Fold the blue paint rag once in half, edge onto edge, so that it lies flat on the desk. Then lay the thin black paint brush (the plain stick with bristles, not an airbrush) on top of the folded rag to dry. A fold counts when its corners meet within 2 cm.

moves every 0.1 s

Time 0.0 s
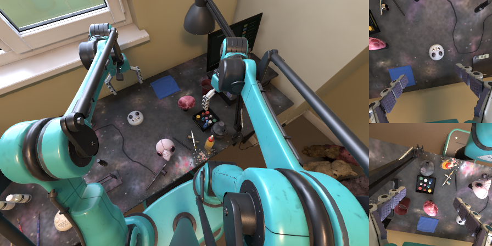C563 R537642346500600500415500447116e530552243 L435647371500600500415500447116e449564267

R500498499 L500498499
R500501498 L500501498
R500508498e500509502 L500508498e500510501
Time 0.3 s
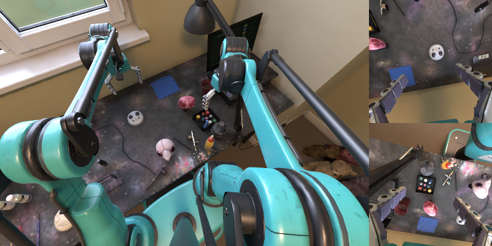C563 R537642346500600500415500447116e530552244 L435647371500600500415500447116e449564267

R499518498e500518501 L499518498e500519501
R499525499e501525502 L499525499e499527502
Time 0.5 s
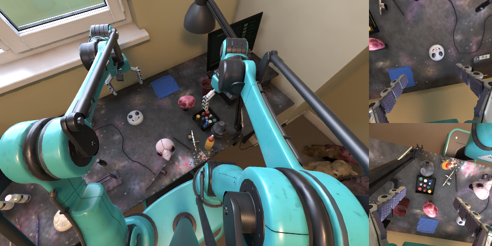C563 R537643346500600500415500447116e530552244 L435647371500600500415500447116e449564267

R499527499e501527502 L499528499e499529502
R500525499e500527501 L500525499e500528501
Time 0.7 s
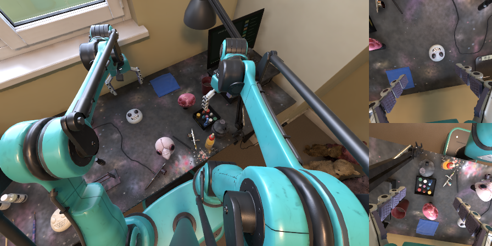C563 R537643346500600500415500447116e530552244 L435648371500600500415500447116e449564267

R500518498e500523500 L500518499e500523500
Re500514500
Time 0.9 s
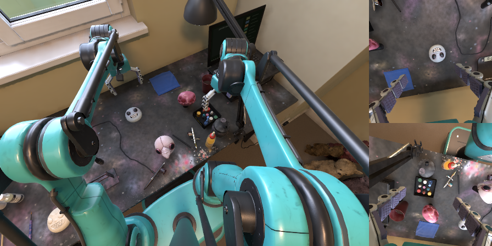C563 R537643346500600500415500447116e530552244 L435647371500600500415500447116e449564267

hold
hold
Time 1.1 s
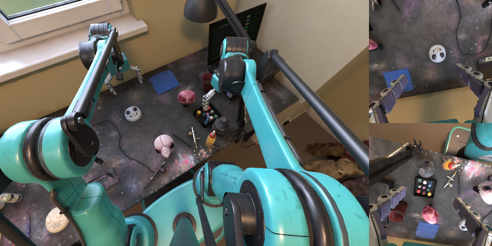C563 R537642346500600500415500447116e530552243 L435647371500600500415500447116e449564267

hold
R492501505500500500494
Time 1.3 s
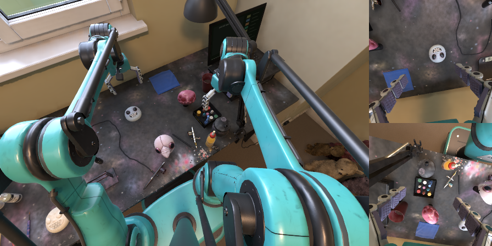C563 R537642346500600500415500447116e530552243 L435647371500600500415500447116e449564267

R482504512500501500483
R470507522
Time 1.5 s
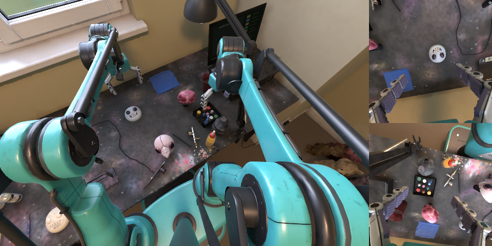C563 R534643349500600500415500447101e530552246 L435647371500600500415500447116e449564267

R460510530501502500478
R452511535501502500500
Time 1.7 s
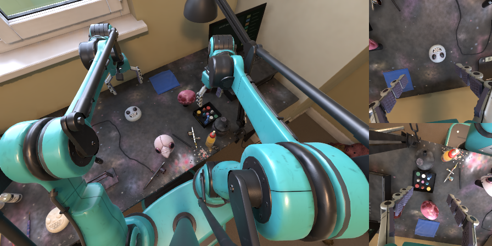C563 R527645354500600500415500448086e532551251 L435647371500600500415500447116e449564267

R448513538501502500485
R446513539500502501500
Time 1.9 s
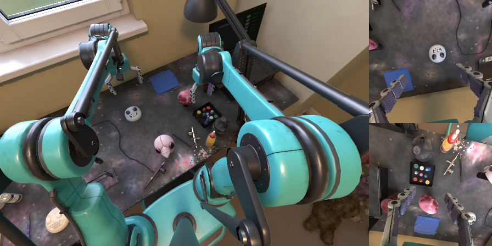C563 R519648360501600500414501449074e532550259 L435647371500600500415500447116e449564267

R445514540500502501486
R445513541501503501500
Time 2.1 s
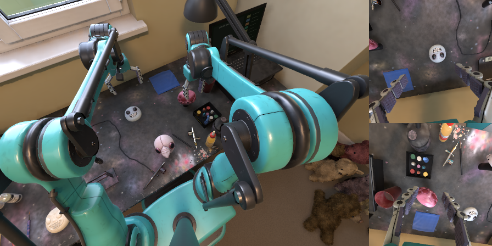C563 R510650367501600499413500450062e531549268 L435647371500600500415500447116e449564267

R445514541501503501485
R445514541
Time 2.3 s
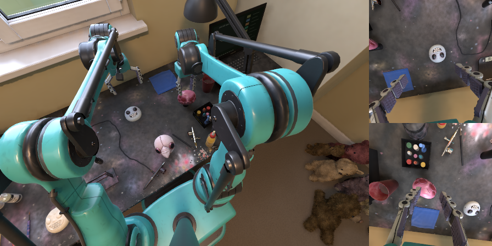C563 R503652372501600500413501451052e528550277 L435647371500600500415500447116e449564267

R445515540501502501485 L500498498
R446518540501502501500
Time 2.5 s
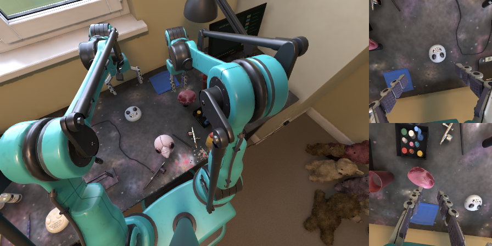C563 R492655381501600500412501453037e525552286 L435647371500600500415500447116e449563266

R448520541501503501497
R451524541
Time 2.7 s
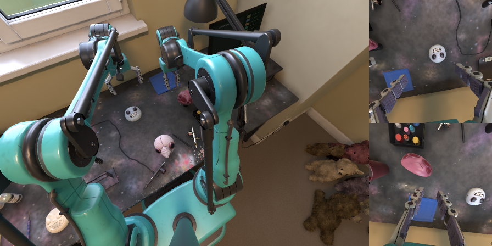C563 R483659387501600500411500454036e520555295 L435647371500600500415500447116e449563266

R453528541
R455533540
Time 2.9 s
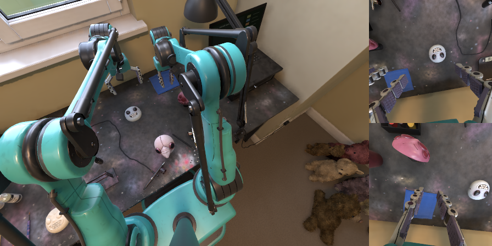C563 R476664394500600500411500455036e516559303 L435647370500600500415500447116e449563266

R457536540
R459538540
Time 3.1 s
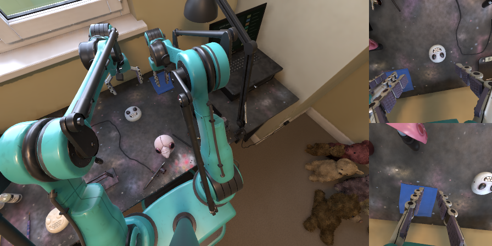C563 R469670401500600500411500455036e511565311 L435647370500600500415500447116e449563266

R461539539
R464537536
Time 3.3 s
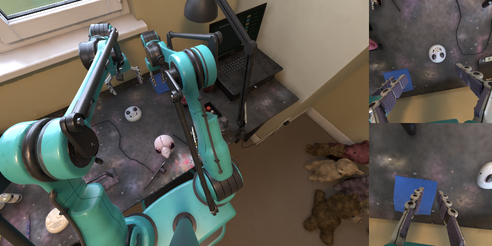C563 R462677408500600500411500455036e506572318 L435647370500600500415500447116e449563266

R468533531
R475525524
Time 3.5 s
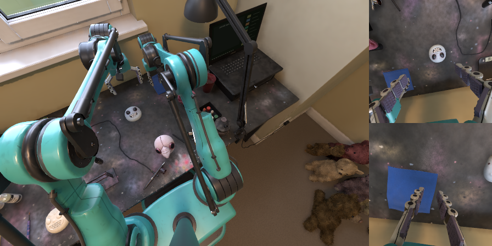C563 R457683413500600500411500455036e502579324 L435647370500600500415500447116e450563266

R483517517
R491509509
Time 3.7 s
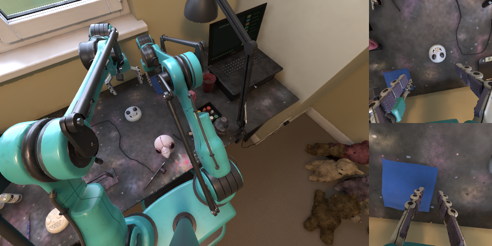C563 R455686416500600500411500455036e500583327 L435647370500600500415500447116e450563266

hold
hold
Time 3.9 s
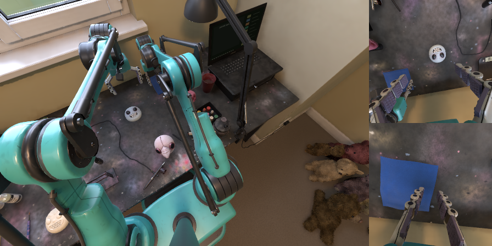C563 R454687416500600500411500455036e499585328 L435647370500600500415500447116e450563266

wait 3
R500497499
R500496498
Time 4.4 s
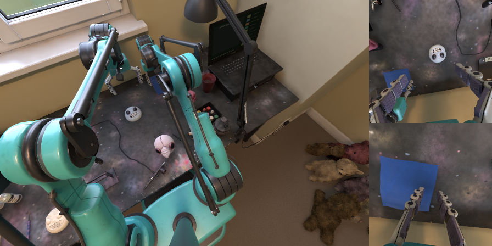C563 R454687416500600500411500455036e499585328 L435647370500600500415500447116e449563266

hold
hold
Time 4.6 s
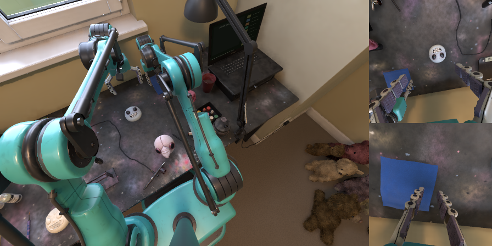C563 R454686416500600500411500455036e499584328 L435647370500600500415500447116e449563266

hold
R499498499
R499499499500499500500
R498501499500498500500
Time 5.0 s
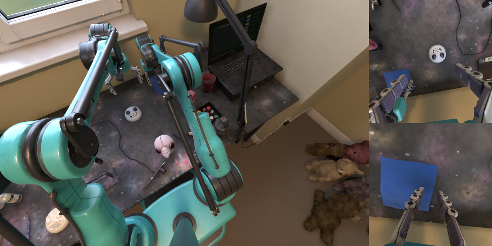C563 R454686416500600500411500454036e499584328 L435647370500600500415500447116e449563266

R497503499500497500500
R497504499
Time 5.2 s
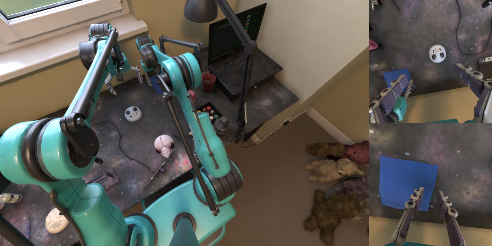C563 R454687416500600500412500453036e499585328 L435647370500600500415500447116e449563266

R498504499500498500500
R499505499
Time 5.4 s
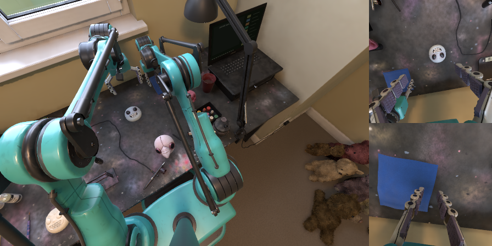C563 R453688416500600500412500452036e499586329 L435647370500600500415500447116e450563266

R499505499
R499505499
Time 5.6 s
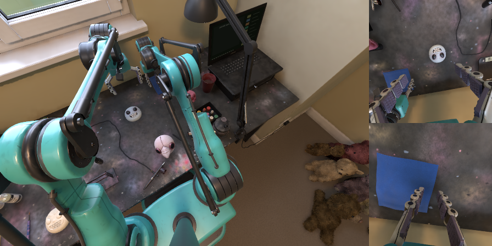C563 R453689416500600500413500451036e499586329 L435647370500600500415500447116e449563266

R500505499
R500506499
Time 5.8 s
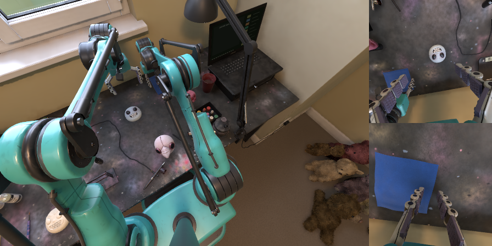C563 R453690416500600500413500451036e498587329 L435647370500600500415500447116e449563266

R500506499
R500506499
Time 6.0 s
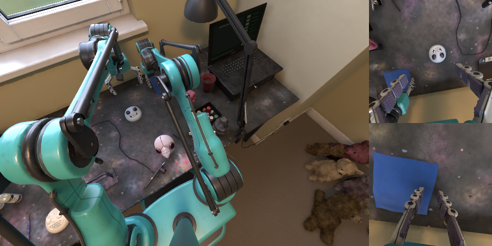C563 R453692416500600500413500451036e498587330 L435647370500600500415500447116e449563266

R500505499
R500505499
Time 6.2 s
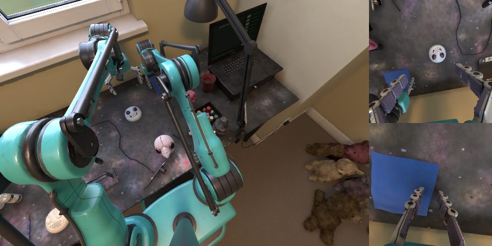C563 R453693416500600500413500451036e498588330 L435647370500600500415500447116e450563266

R500505499
R500505499
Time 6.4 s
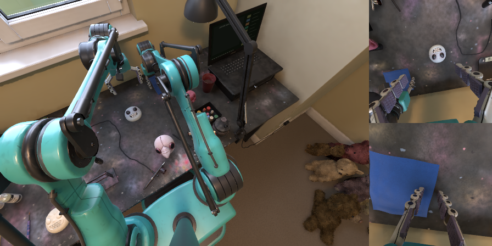C563 R453694416500600500413500451036e498588331 L435647370500600500415500447116e449563266

R500498499
hold
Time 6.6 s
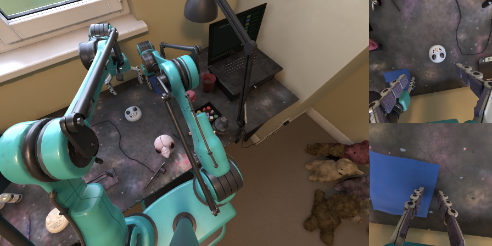C563 R453694417500600501413500451036e498588331 L435647370500600500415500447116e449563266

hold
hold
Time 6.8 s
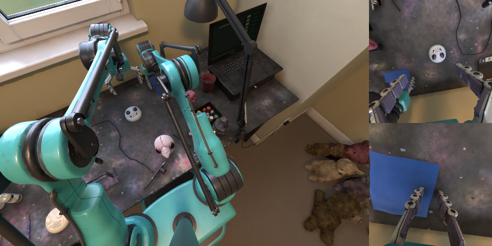C563 R453694416500600500413500451036e498588330 L435647370500600500415500447116e449563266

hold
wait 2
R500500499
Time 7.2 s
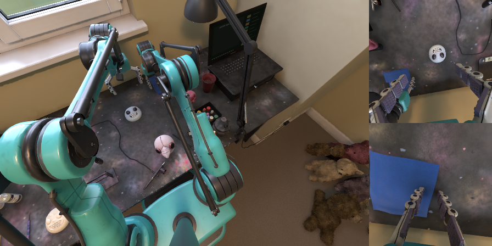C563 R453694416500600500413500451036e498588331 L435647370500600500415500447116e450563266

R500501499500500500490
R501501500
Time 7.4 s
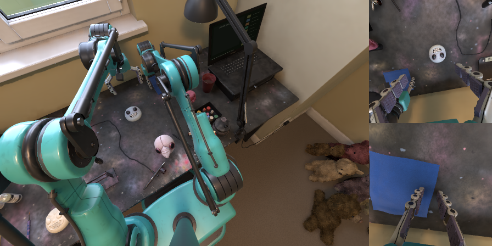C563 R453694417500600500413500451029e498588331 L435647370500600500415500447116e449563266

R502501500500500500482
R503501501
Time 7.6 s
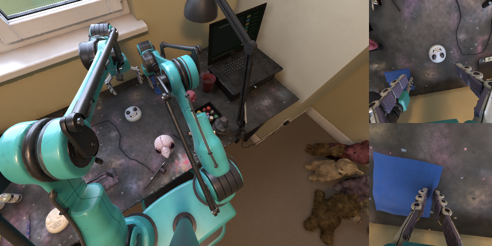C563 R453694417500600500413500451017e498588331 L435647370500600500415500447116e449563266

R504500501500500500491
R505500502
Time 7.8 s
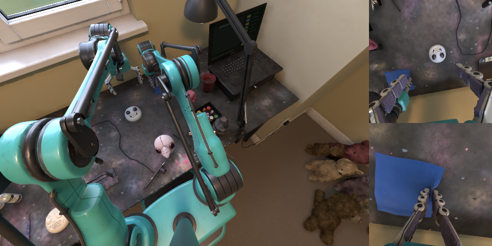C563 R454694417500600500413500451008e498588331 L435647370500600500415500447116e449563266

R505500502
R506500503500500500495
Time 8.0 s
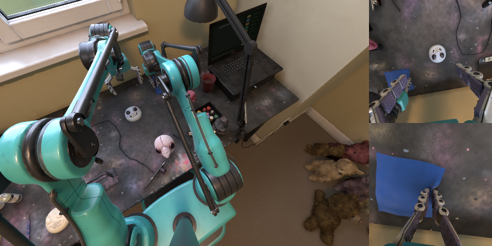C563 R455694417500600500413500451005e498589331 L435647370500600500415500447116e450563266

R506501503
R505501502
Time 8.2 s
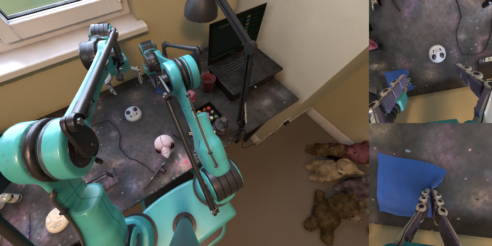C563 R456694418500600500413500451004e499589332 L435647370500600500415500447116e449563266

hold
hold
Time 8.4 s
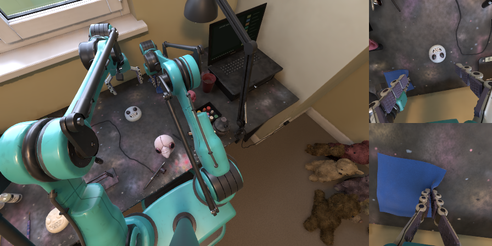C563 R456694418500600500413500451004e499589332 L435647370500600500415500447116e449563266

R501500500
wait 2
R504492502
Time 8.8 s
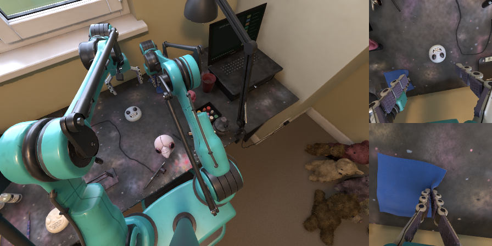C563 R456694418500600500413500451004e499589332 L435647370500600500415500447116e449563266

R508484504
R514475507
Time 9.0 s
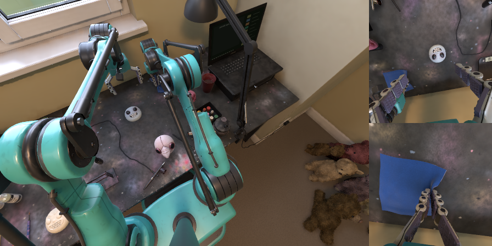C563 R457693419500600500413500451004e500588331 L435647370500600500415500447116e450563266

R518470508
R522471511
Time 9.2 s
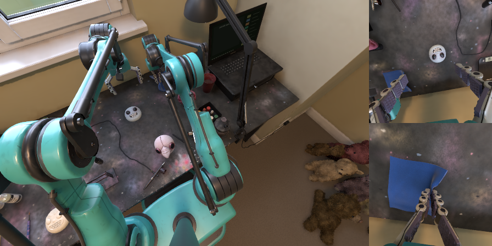C563 R461687421500600500413500451004e501586331 L435647370500600500415500447116e449563266

R526475513500501500500
R529482515
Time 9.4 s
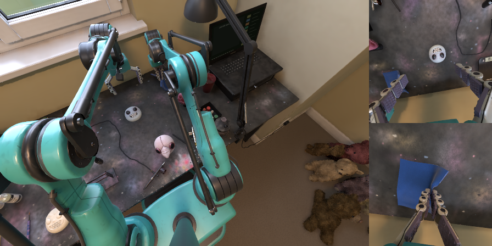C563 R465683423500600500412500452004e504585331 L435647370500600500415500447116e449563266

R531489516
R531498517
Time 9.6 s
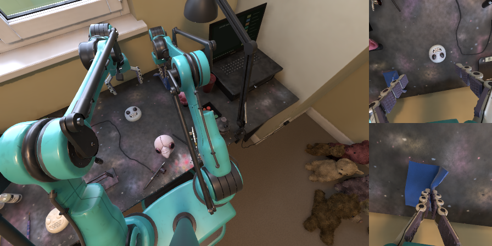C563 R470682426500600500412500452004e506585331 L435647370500600500415500447116e449563266

R530507516
R527515514
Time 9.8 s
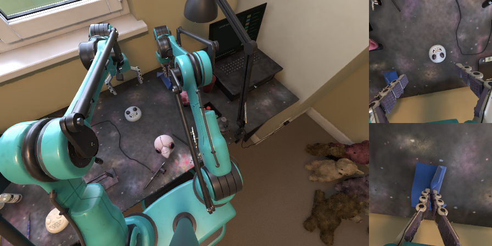C563 R475684429500600500412500452004e508586333 L435647370500600500415500447116e449563266

R523519511
R516520508
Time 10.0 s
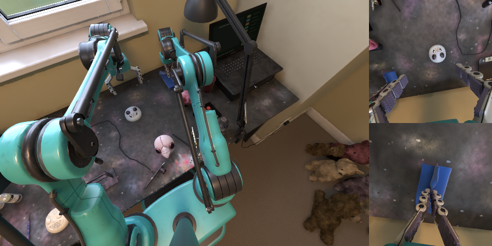C563 R479687431500600500412500452004e509588335 L435647370500600500415500447116e449563266

R511517505500500500522
R506511503
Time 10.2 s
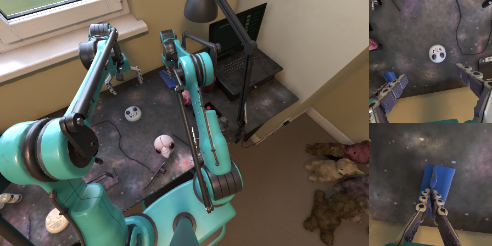C563 R481690432500600500412500452008e510590336 L435647370500600500415500447116e449563266

hold
hold
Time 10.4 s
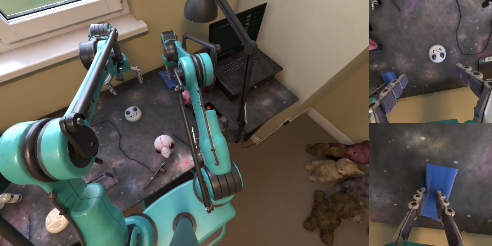C563 R481691432500600500412500452026e510591337 L435647370500600500415500447116e449563266

R500497499500500500513
R503491500
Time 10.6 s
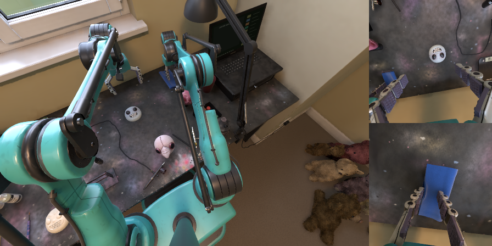C563 R481691432500600500412500452036e510591337 L435647370500600500415500447116e449563266

R505485500500500500521
R504477497
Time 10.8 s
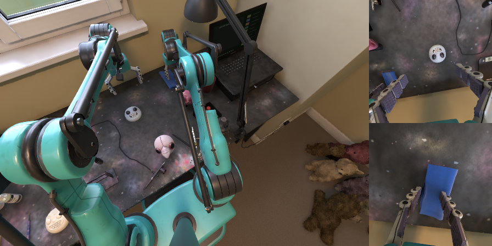C563 R482689432500600499412500452057e510590337 L435647370500600500415500447116e449563266

R500472491500500500516
R495473487
